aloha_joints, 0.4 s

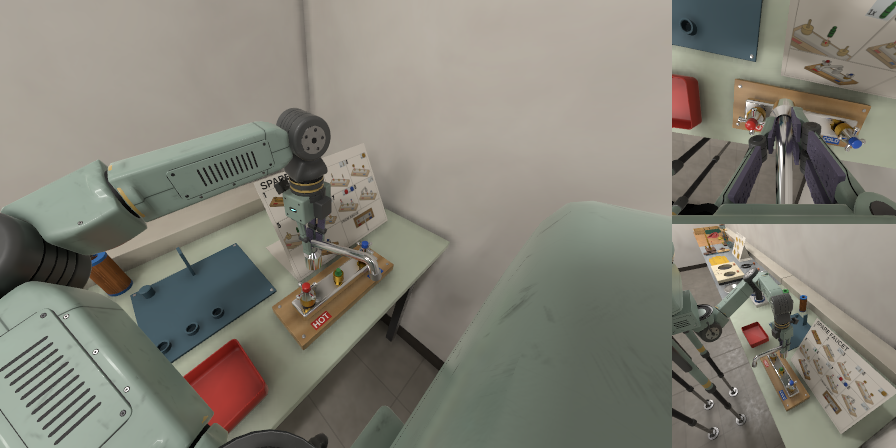R joints -21 113 72 113 62 97 -109, 530 -269 173, 1 1 -100, 20 -98 -1, 18. Torso joints 601. Base. Camera 219 -58 534, 57 -53 -63, -68 -74 0
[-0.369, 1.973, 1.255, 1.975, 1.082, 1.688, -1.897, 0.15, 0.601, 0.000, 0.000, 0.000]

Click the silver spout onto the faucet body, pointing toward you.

[-0.217, 1.969, 1.291, 1.976, 1.098, 1.653, -1.842, 0.08, 0.601, 0.000, 0.000, 0.000]
